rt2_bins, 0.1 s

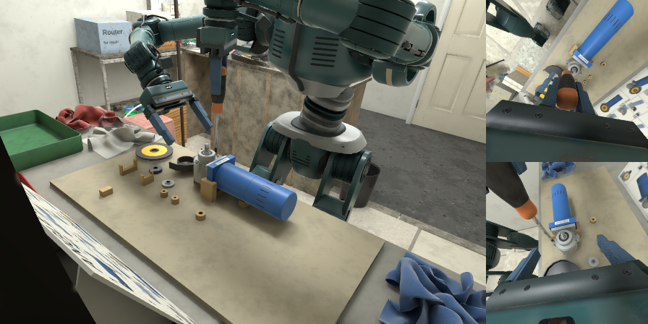R 396 -108 136, -1 77 -64, 100 2 0, 110. L 356 -60 244, 0 0 -100, 89 45 0, 29. Base. Camera 875 406 438, -71 -52 -47, -62 78 7

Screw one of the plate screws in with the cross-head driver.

0 128 128 128 128 128 128 0 128 128 128 128 128 128 255 128 128 128
